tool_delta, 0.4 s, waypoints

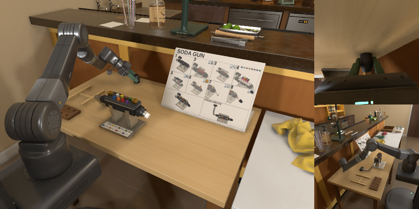R -138 613 1259, 71 71 -2, 2 0 100, 37. Base. Camera 1416, -1 54 84, 100 2 0

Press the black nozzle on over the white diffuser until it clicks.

R485499484497504503464 B500500500
